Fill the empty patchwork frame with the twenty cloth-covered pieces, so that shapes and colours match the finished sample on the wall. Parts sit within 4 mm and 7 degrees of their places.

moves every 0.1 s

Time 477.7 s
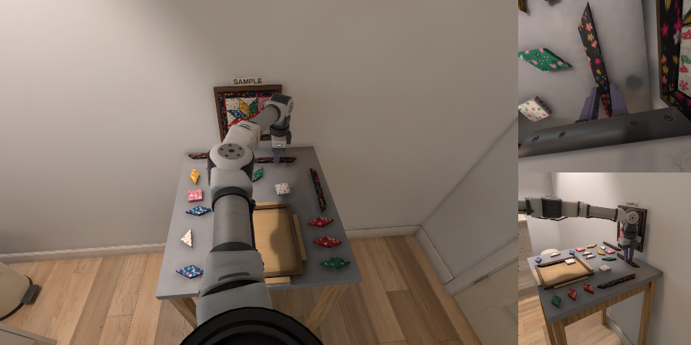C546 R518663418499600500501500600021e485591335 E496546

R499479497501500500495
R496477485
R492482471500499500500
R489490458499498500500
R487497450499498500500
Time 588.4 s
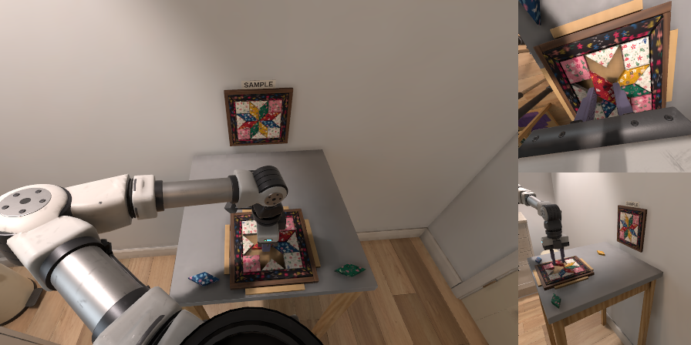C546 R503656327500600500496500600031e420579292 E496546

R484506495
R494503498500499501500
hold
hold
hold
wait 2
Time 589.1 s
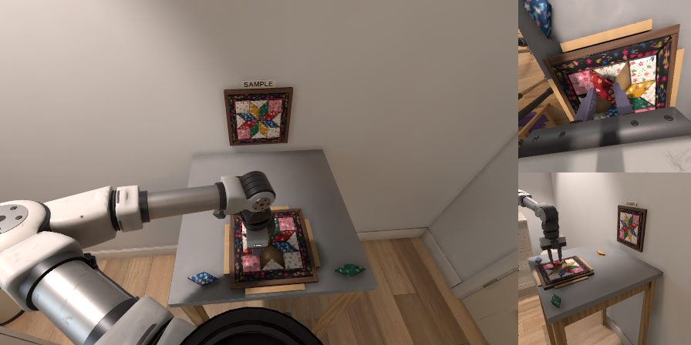C546 R498657326500600500494500600031e418579288 E496546

R501501501
R502503502
R502505502
R501505501
R501505500
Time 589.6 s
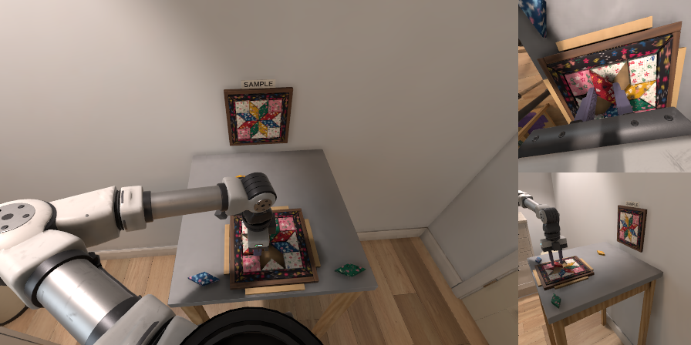C546 R499659327499600500494500600031e418580289 E496546

R500505499
R499504499
R499503499
hold
R500500500
hold
R500500500500500500513
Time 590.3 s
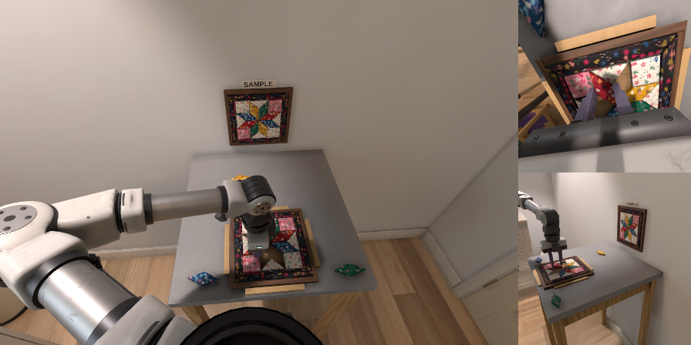C546 R499660326500600500494500600031e418581289 E496546

R500500500
hold
hold
hold
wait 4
R499496500
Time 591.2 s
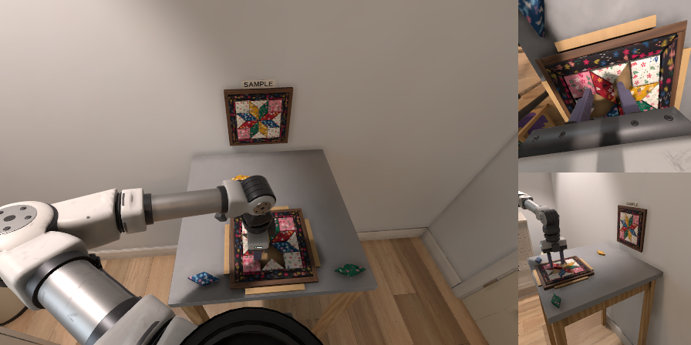C546 R499660326500600500494500600044e418581289 E496546

R499489499
R491489494500498500500
R479495488499495500500
R465499481500492500500
R455500474500490500500
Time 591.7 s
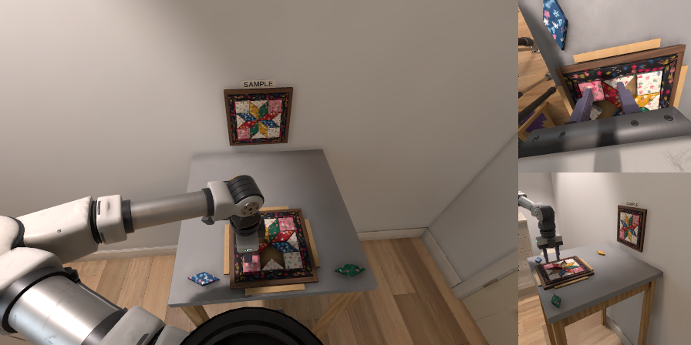C546 R490657322500600500487500599044e413577277 E496546

R451501471500488500500
R450502471500488500500
R458504475500490500500e495497438
R470506482499493500500
R483505490499496500500
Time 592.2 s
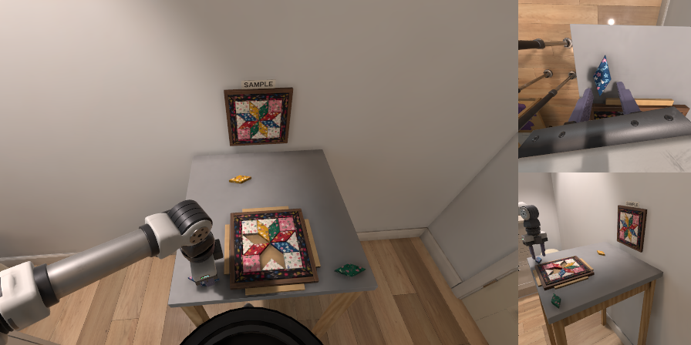C546 R467659309500600500469500595044e408574244 E496546

R493503496
hold
hold
hold
R499505501
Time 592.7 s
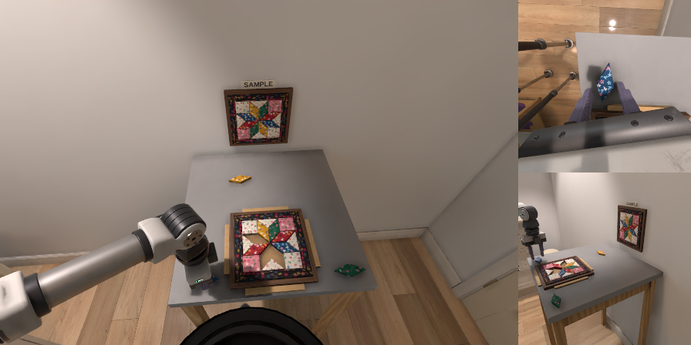C546 R465659307500600500467500594044e408574242 E496546

R498511501501500501500
R499510501
R499505500
hold
R500501500
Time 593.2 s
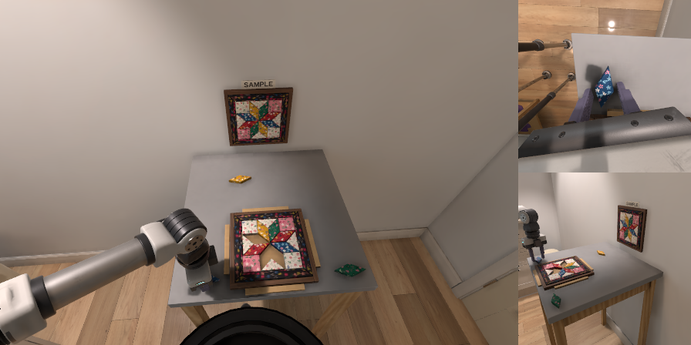C546 R464663308499600500467499594044e407576242 E496546

hold
hold
R500499500500500500484
hold
R500500500
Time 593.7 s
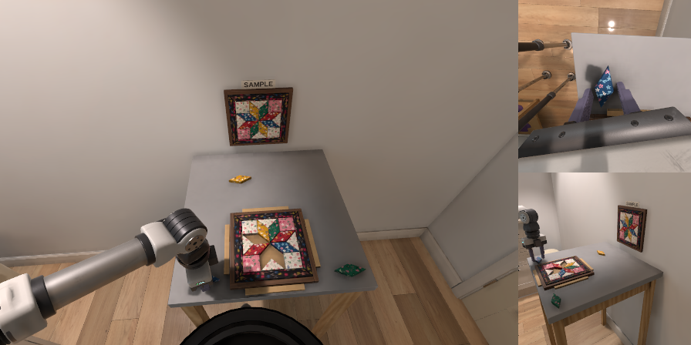C546 R464663308499600501467499594040e408576243 E496546

hold
hold
hold
R500498500
R500489500500500500496
R503479502
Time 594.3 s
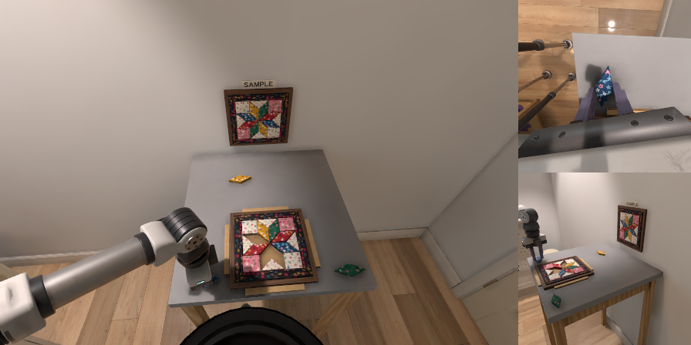C546 R464661308499600501467499594031e408575242 E496546

R513478511500503500500
R525484521499506500500
R536492530499509500500
R543498536500510500500
R546501539500511499500
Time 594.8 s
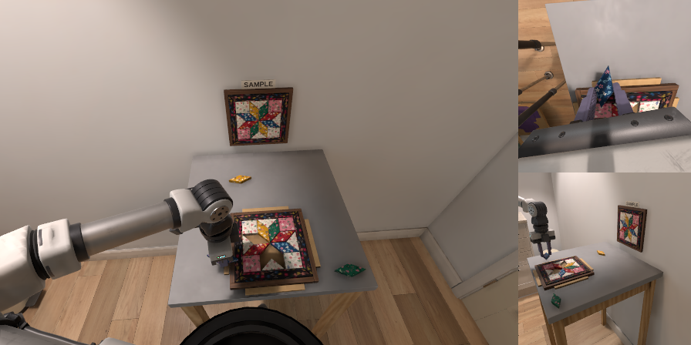C546 R479654320499600500479500598031e410573266 E496546

R546502538500511499500
R539505531501509499500
R529507523501507500500e516512537
R516506514
R507504506
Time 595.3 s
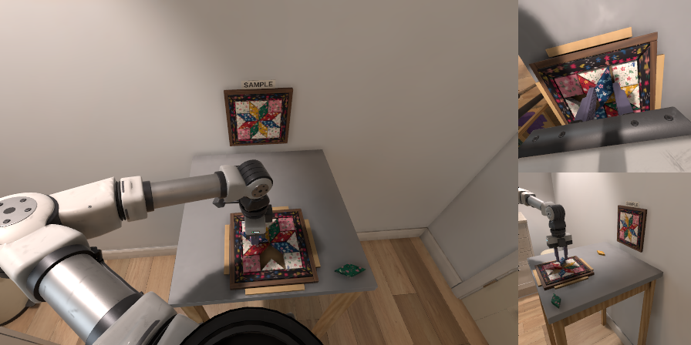C546 R497657334499600500493500600031e420578291 E496546

R501502502
R500501500500501500500
hold
R500500500
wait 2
R501501500501500499500
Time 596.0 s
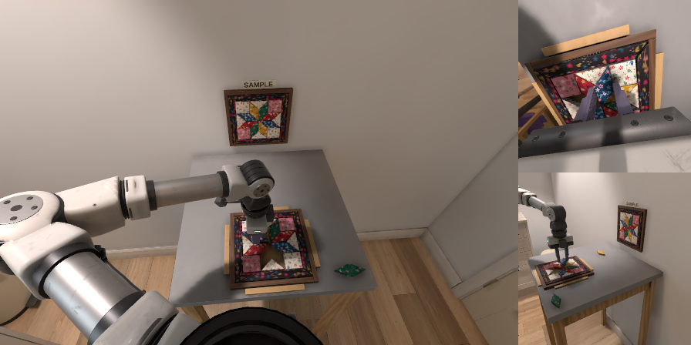C546 R498657334499600500494500600031e420579292 E496546

R502502500
R502504500
R501505500
R500506500
R500505500
